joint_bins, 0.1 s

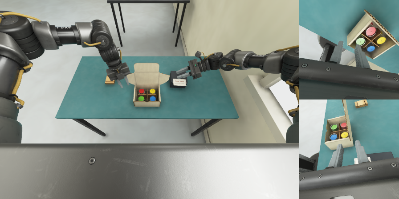R joints 85 39 -123 75 -3 47 62, 596 -184 186, -1 87 -50, 100 2 1, 30. L joints 92 23 -106 93 -69 10 4, 522 149 185, -11 -14 -98, 41 -91 9, 30. Torso joints 814. Base. Head 0 60. Camera 116 -1 713, 50 0 -87, 0 -100 0

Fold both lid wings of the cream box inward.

128 128 128 128 128 128 128 70 123 134 132 116 130 143 132 70 128 128 128 128 128 128
